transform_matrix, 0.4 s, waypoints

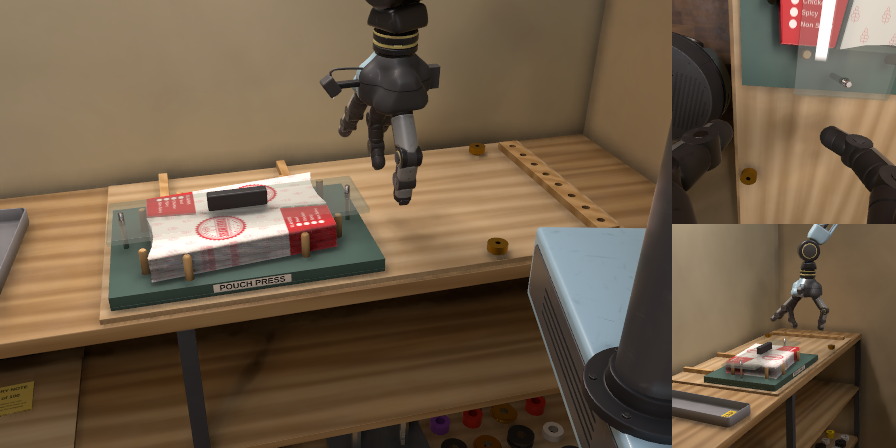R 512 366 146, 4 2 -100, 95 31 4, 82, tips 0 -60 176, 30 125 157, 0 45 178, -30 125 157. Camera -432 396 582, 87 4 -49, 4 -100 -1
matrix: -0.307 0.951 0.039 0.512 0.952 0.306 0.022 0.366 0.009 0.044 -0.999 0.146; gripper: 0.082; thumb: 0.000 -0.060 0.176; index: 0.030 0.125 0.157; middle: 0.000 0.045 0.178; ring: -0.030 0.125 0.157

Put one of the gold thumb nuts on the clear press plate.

matrix: -0.314 0.949 0.020 0.510 0.949 0.314 0.011 0.287 0.004 0.022 -1.000 0.132; gripper: 0.057; thumb: 0.000 -0.045 0.176; middle: 0.000 0.033 0.178; ring: -0.030 0.124 0.157
